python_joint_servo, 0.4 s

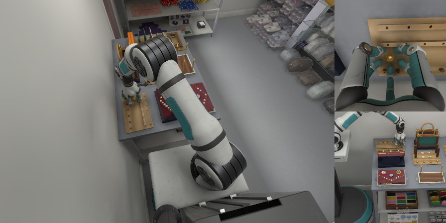R joints -27 52 85 0 43 -101, 600 275 23, 0 0 -100, -61 79 0, 45, tips 0 -31 147, 28 -9 147, 18 24 146, -18 25 146, -29 -9 146. Torso joints 755. Base. Head -12 60. Camera 8 175 824, 49 -10 -87, -21 -98 0
arm.servo_j([-0.470, 0.911, 1.489, -0.001, 0.744, -1.755])
arm.gripper.move(0.045)
arm.move_thumb(0.000, -0.031, 0.147)
arm.move_index(0.028, -0.009, 0.147)
arm.move_middle(0.018, 0.024, 0.146)
arm.move_ring(-0.018, 0.025, 0.146)
arm.move_little(-0.029, -0.009, 0.146)
torso.move(0.755)
base.move(0.000, 0.000, 0.000)
head.move(-0.207, 1.048)

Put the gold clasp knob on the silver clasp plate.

arm.servo_j([-0.466, 0.910, 1.492, -0.001, 0.742, -1.760])
arm.gripper.move(0.028)
arm.move_thumb(0.000, -0.023, 0.147)
arm.move_index(0.022, -0.007, 0.147)
arm.move_middle(0.013, 0.018, 0.146)
arm.move_ring(-0.014, 0.018, 0.146)
arm.move_little(-0.021, -0.006, 0.146)
